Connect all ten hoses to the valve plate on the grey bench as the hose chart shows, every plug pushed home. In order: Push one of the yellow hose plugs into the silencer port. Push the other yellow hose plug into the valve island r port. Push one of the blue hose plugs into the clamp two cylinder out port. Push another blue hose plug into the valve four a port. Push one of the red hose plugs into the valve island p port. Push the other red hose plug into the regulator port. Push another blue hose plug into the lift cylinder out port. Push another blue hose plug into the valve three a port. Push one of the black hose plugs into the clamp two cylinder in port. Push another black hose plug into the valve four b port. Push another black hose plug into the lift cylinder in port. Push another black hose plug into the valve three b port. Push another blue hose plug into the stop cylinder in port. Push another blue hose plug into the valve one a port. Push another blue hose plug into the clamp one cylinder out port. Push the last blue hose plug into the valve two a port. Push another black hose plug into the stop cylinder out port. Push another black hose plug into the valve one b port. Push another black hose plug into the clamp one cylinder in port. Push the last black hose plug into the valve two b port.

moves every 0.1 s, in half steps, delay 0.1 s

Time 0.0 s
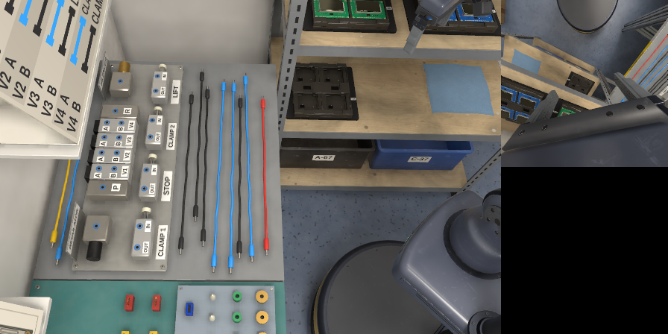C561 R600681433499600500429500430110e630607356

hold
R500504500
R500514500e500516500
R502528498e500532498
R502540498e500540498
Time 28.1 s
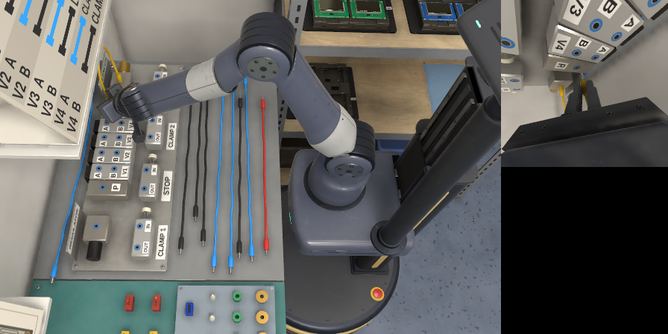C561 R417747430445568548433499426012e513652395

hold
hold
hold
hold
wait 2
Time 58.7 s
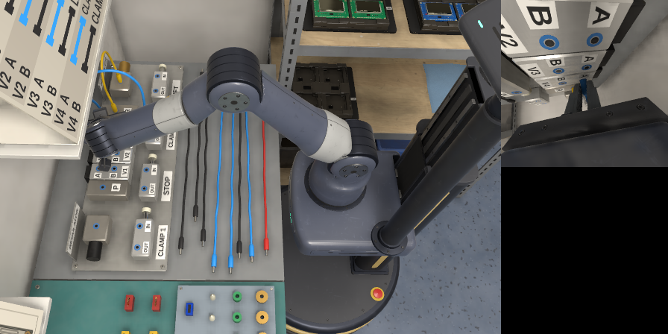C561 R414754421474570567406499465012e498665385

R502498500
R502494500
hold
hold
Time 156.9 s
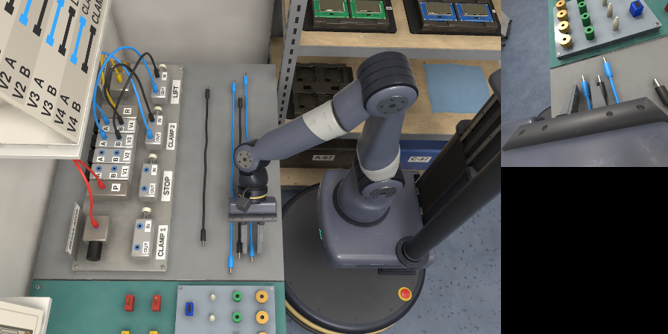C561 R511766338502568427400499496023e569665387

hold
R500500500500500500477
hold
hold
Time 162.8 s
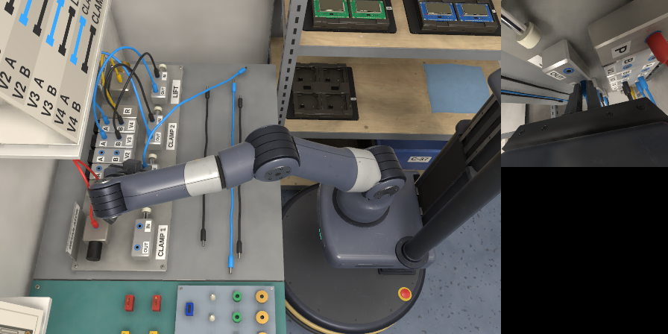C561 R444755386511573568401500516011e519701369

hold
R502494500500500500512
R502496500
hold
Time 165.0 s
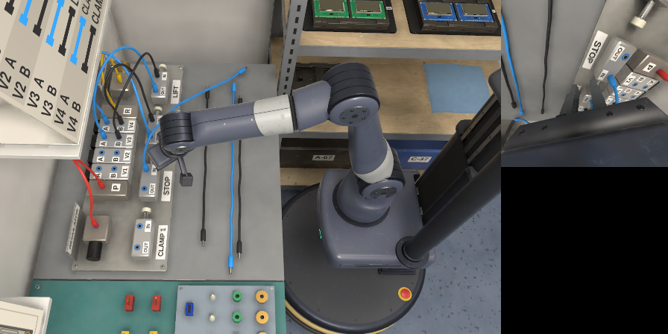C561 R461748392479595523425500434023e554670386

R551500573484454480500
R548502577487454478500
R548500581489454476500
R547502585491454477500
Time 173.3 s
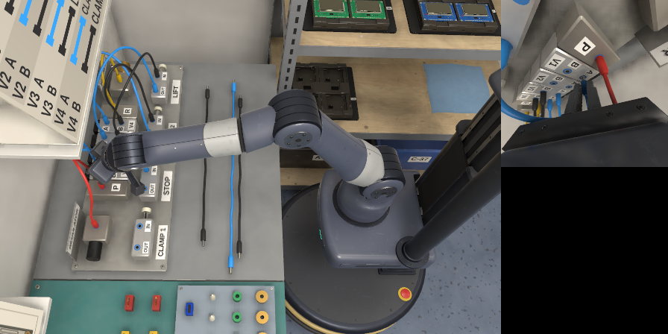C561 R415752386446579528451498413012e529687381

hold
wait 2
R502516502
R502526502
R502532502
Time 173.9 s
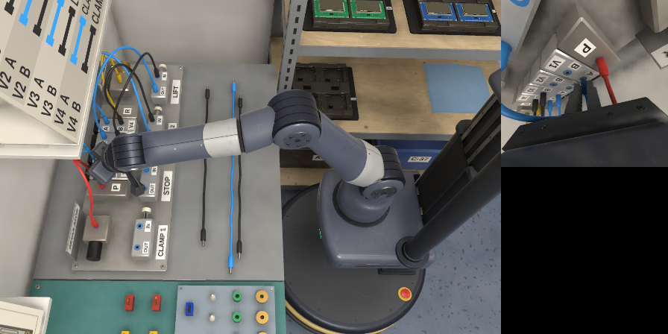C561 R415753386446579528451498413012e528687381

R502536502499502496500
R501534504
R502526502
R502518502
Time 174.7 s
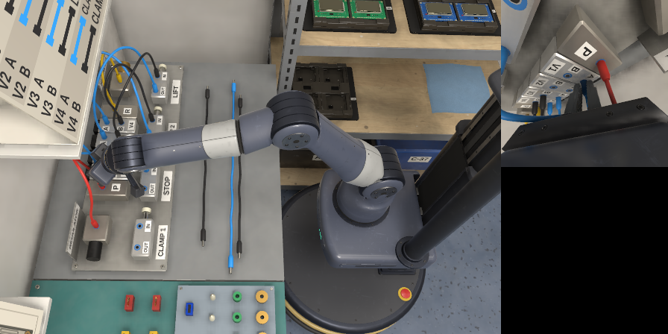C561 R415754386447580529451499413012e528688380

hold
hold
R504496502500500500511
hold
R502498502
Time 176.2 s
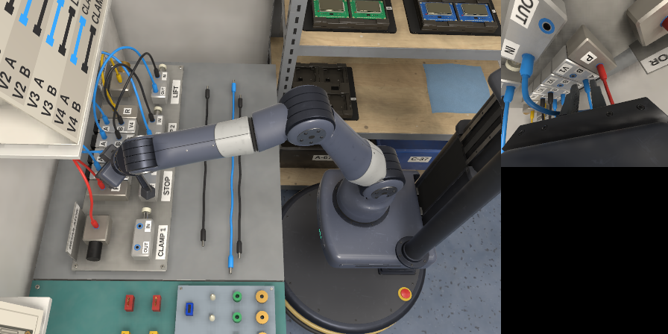C561 R423749382447580528452499412023e534683380

R599476468485520476500
R599490470480526471500
R597504468476528467500
R589512465474528466500
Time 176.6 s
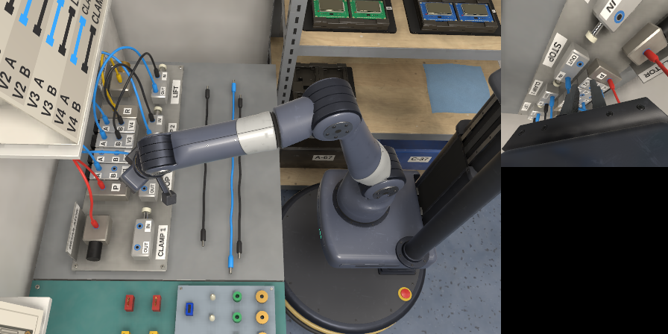C561 R444745375467591524439498421023e544676379

R581516464472530468500
R576518461470530470500
R572520459468530470500
R568518454465530471500
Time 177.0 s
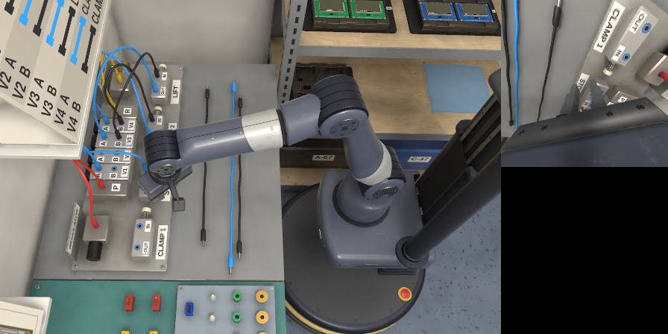C561 R461749366492599507423498436023e547674379

R563516452465528475500
R559516449463528477500
R559516447462530479500
R558514445462530481500
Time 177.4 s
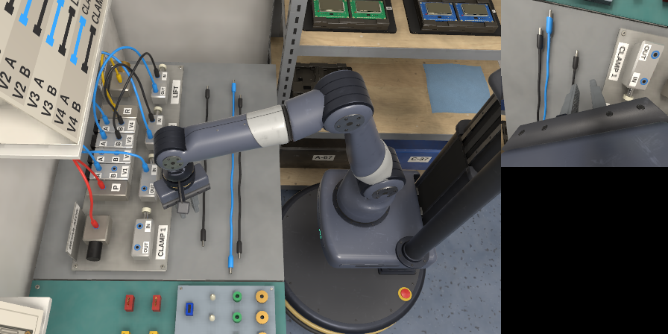C561 R476753354510597477409499458023e551672382

R556514443460530483500
R554514444459530487500
R554514444459530489500
R554516444459530493500
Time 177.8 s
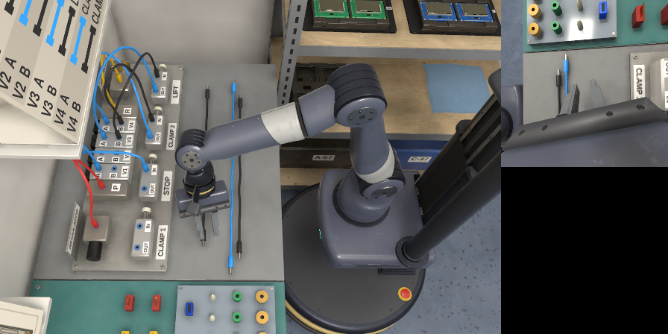C561 R487756342511586451403499477023e555670383

R551516448462530495500
R542512459470526496500
R530510472478518497500
R516506486488510500500
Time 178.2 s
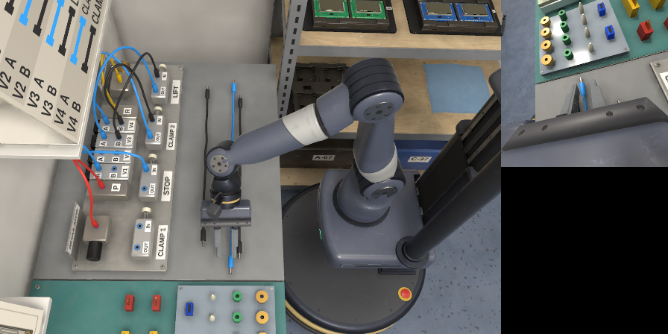C561 R497759332502571429400500497023e562667384

hold
R500498500498500500500
hold
hold
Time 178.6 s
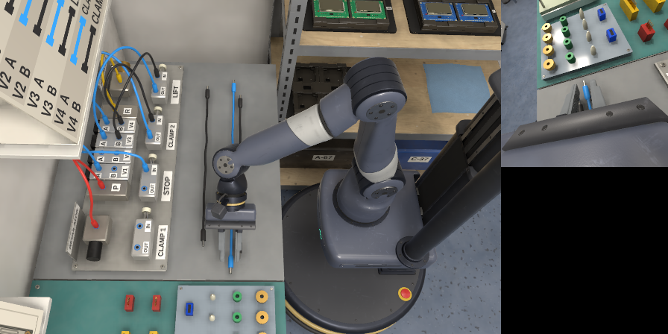C561 R498760331500568427400500500023e563667384

R502500502
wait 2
R503508504
R505518505500498500500
R503524504
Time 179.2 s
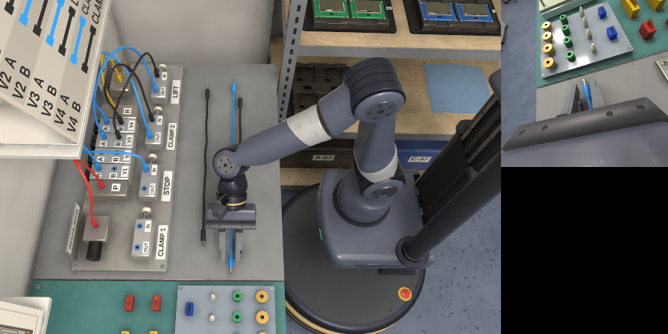C561 R498761331500568427400500499023e563667384

R502524502
R502518500
R502510500
hold
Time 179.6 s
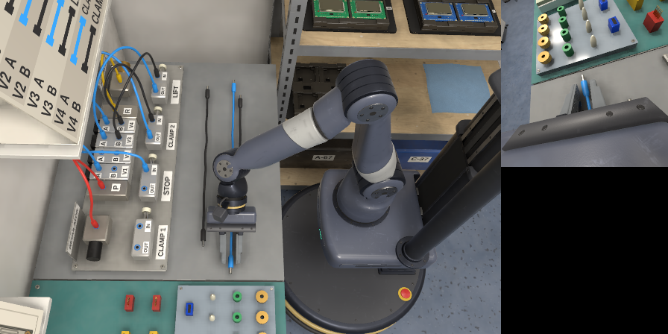C561 R498766331501568427400500499023e560668384

hold
R500500502500500500477
hold
hold
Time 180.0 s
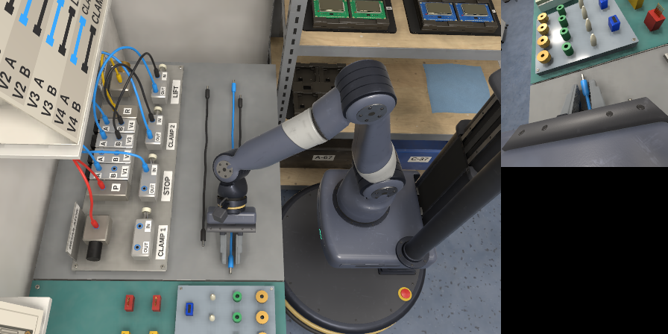C561 R498766332501568427400500499017e559668384

hold
hold
hold
R496484501508492501500
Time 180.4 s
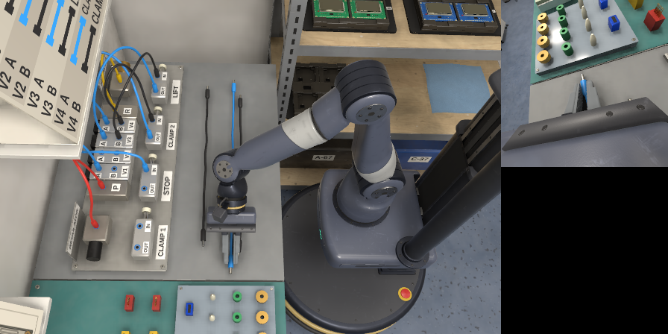C561 R498766332501568427400500499011e559668384

R488470502518484500500
R479462503526478501500
R471460502532472504500
R463462503535470509500
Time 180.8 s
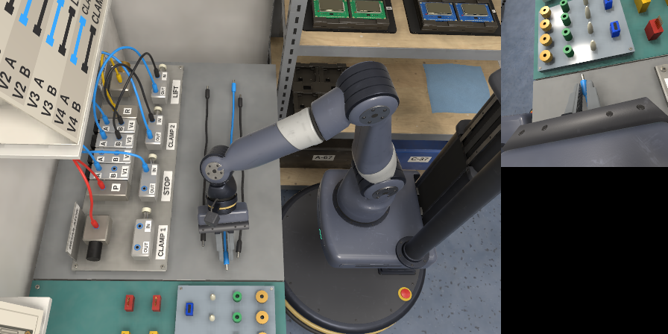C561 R495760332509578438401500486011e560668383

R459466505535470509500
R457472505533470510500
R455476504532472514500
R455478504532472516500
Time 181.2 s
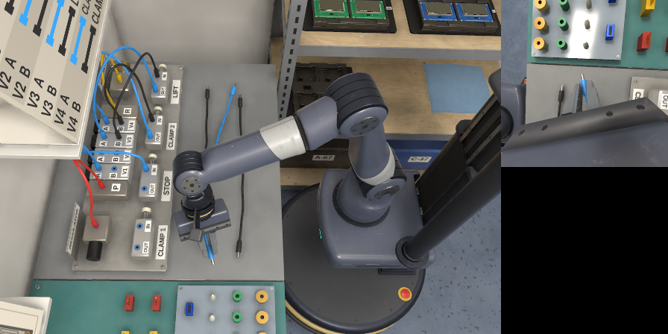C561 R486753333514592464407500463011e555671378

R453480504532472516500
R451482506532472518500
R451482506531472522500
R451484506529472524500
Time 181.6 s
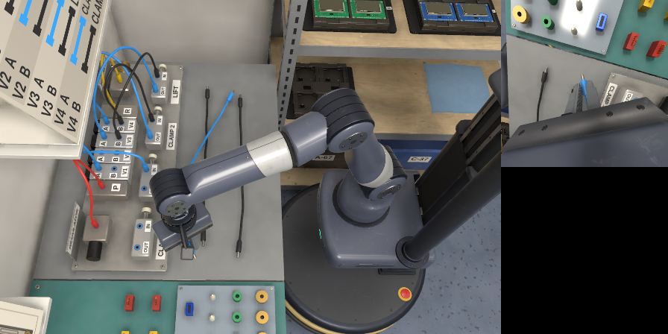C561 R475749333506599490417500444011e549675372

R453486504529472524500
R453486504529472526500
R455488506527472528500
R455490506524472529500
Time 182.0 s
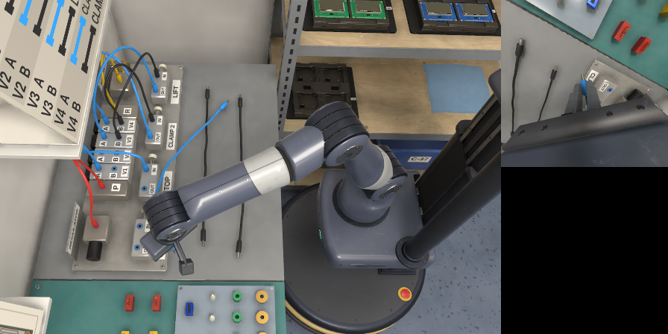C561 R464746334487598512431500427011e546677367

R455492504522472531500
R457494505520472531500
R459498505520474533500
R459506505518474535500
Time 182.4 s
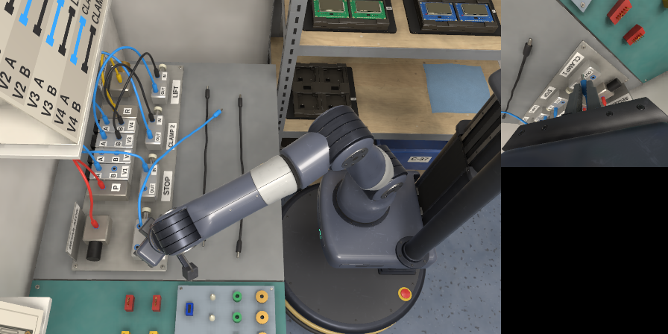C561 R454745335462590523448500414011e548677364

R461512505516474534500
R469514506513476528500
R481512504507482521500
R492508503503490510500
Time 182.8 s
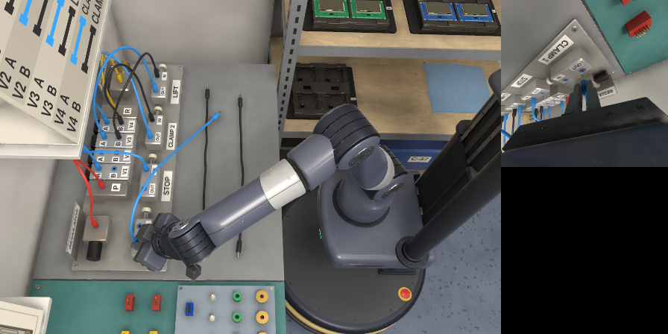C561 R446748336439576523465500406011e550676364

hold
R502500502500500500500
hold
hold
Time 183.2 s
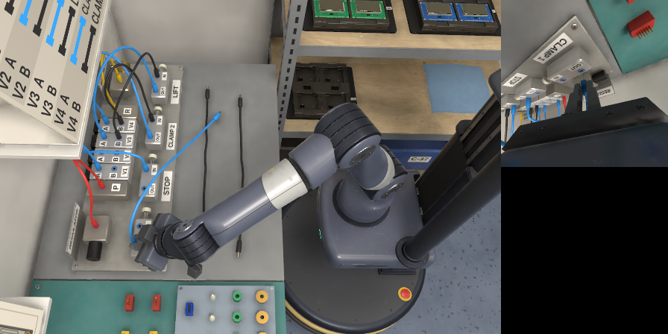C561 R445748336436573522467500405011e551675365

hold
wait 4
R500502502500500502500
R500504502
R502508502500500502500
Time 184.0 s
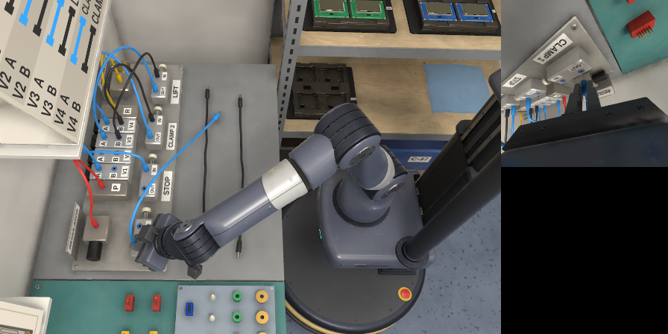C561 R445749336435573522467499405011e551675365

R502510502
R502514500
R502516500
R502514502
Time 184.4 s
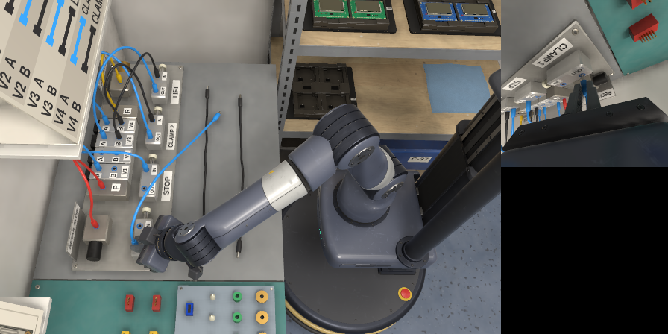C561 R445751336435573522467499406011e550676364

hold
hold
hold
R500514502
R500524502
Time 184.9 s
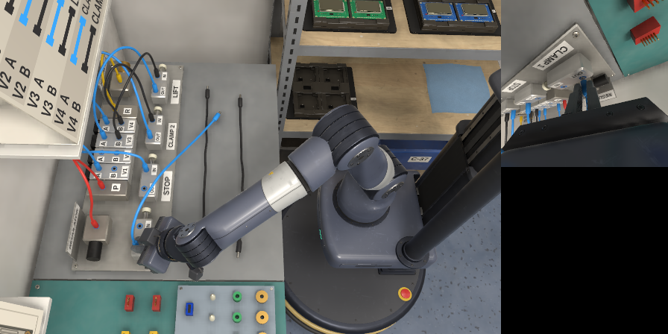C561 R445752336434572522467499405011e550676364

R500530502
R500534502
R502528502
R502526502
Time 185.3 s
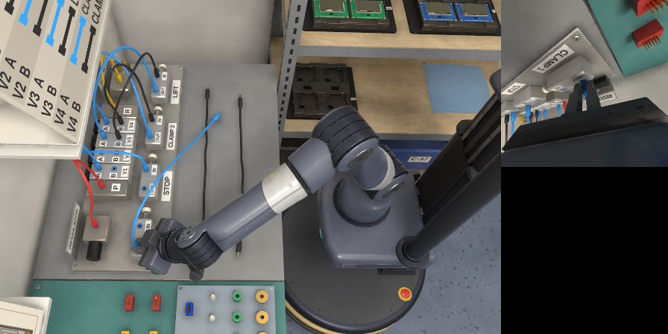C561 R445754336433571522467499405011e549676363

R502516502
R502504502
R502498502
R502494502
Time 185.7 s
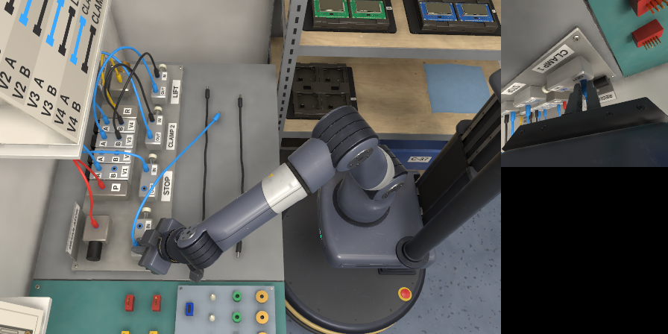C561 R445754336434572522467499405011e549676363

hold
R502492502
hold
hold
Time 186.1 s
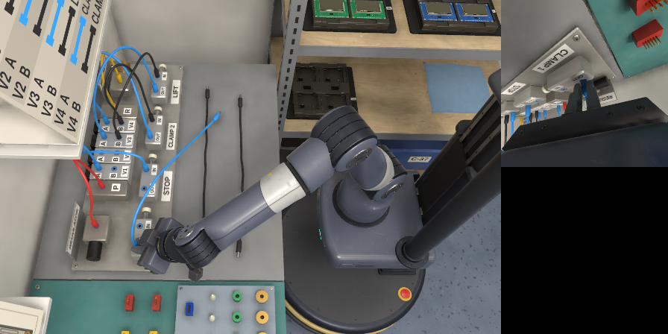C561 R445754336435573522467499405011e549676364

hold
hold
R502494502500500502512
R502496502
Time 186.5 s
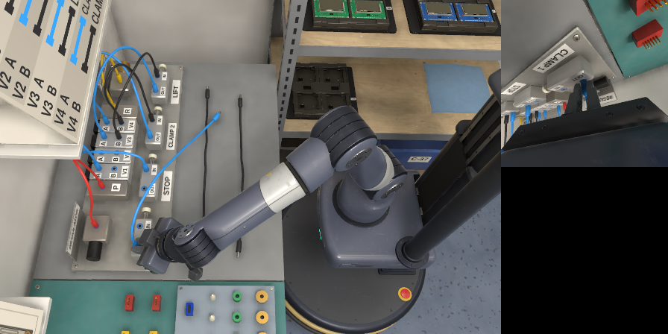C561 R445754336435573522467499405011e549676364

hold
hold
hold
hold
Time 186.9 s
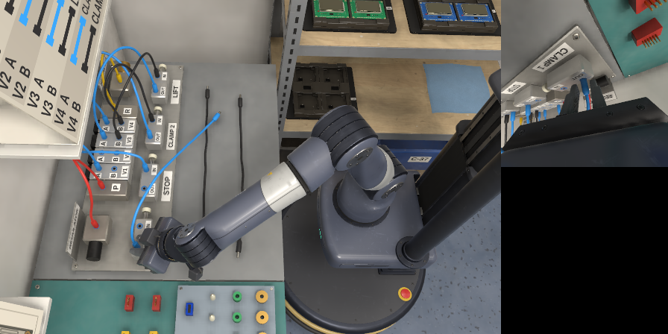C561 R445754336435573522467499405023e549676364

hold
hold
R516490502497492492500
R531480506494482481500
R544474532493474473500
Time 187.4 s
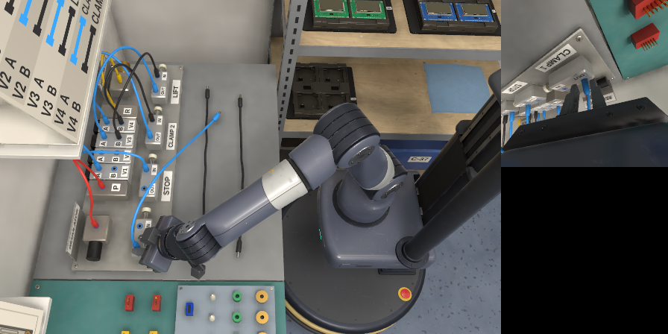C561 R447752336437576518471499404023e550675365

R553478559494468465500
R556484580495466461500
R557490592497466459500
R556496596499464460500
